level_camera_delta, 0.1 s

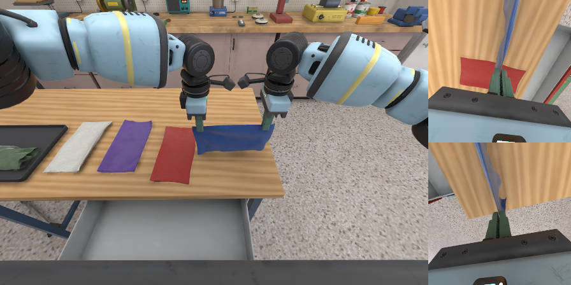R 159 349 378, 1 100 -1, 1 1 100, 3. L -44 351 375, 0 100 -1, -1 -1 -100, 2. Base. Head 0 49. Camera 1354, 0 75 66, 100 0 0

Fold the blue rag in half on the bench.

R501499518500500500503 L501500518500500500498 B500500500
